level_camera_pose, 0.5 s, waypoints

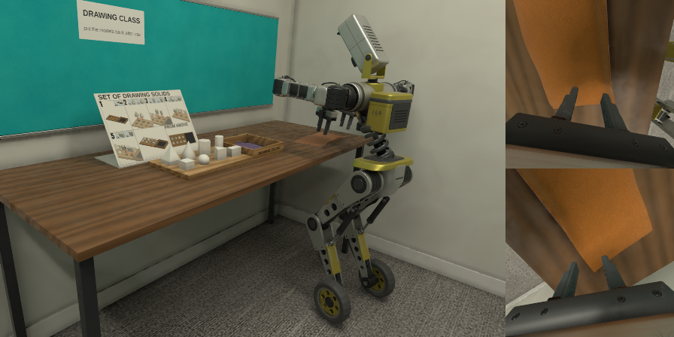R 559 365 2038, -12 99 12, -55 -16 82, 41. L 390 364 1851, -11 99 11, 55 16 -82, 41. Base. Camera 437, 2 31 95, 100 -5 0
R640591760488599512445484582041 L598591713489599511555516418041 B500500500

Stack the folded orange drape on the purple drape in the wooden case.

R634590752493599509478489597050 L596590726494599510521511403050
